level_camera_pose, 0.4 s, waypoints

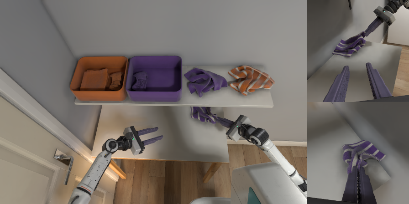R 275 1073 507, -47 61 63, 67 -21 71, 3. L -61 984 401, 78 47 41, 47 0 -89, 40. Base. Camera 1923, -7 86 51, 100 8 0
R569768377453561563567479571003 L485746350578547541547500411040 B500500500

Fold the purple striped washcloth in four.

R565758366460570559553465577005
